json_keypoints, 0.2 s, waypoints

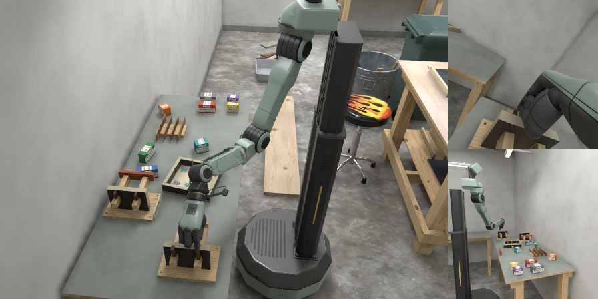R 385 671 158, -5 34 -94, 16 93 33, 0, tips 27 52 97, 23 57 149, 8 53 89, -13 48 80. Base. Camera 185 1459 1237, 10 -78 -62, -99 -12 0
{"arm": {"points": [391.4, 630.4, 270.5, 383.3, 662.1, 154.7, 386.5, 680.7, 161.3], "thumb": [27.2, 52.4, 96.8], "index": [23.2, 57.2, 148.9], "middle": [8.0, 52.5, 89.4], "ring": [-13.3, 48.2, 80.0]}, "base": [0.0, 0.0, 0.000]}

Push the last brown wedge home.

{"arm": {"points": [410.2, 630.0, 290.4, 402.1, 661.6, 174.5, 405.3, 680.2, 181.1], "thumb": [27.2, 53.3, 97.0], "index": [22.8, 58.0, 149.1], "middle": [8.0, 52.5, 89.3], "ring": [-13.3, 48.2, 79.9]}, "base": [0.1, 0.0, 0.000]}
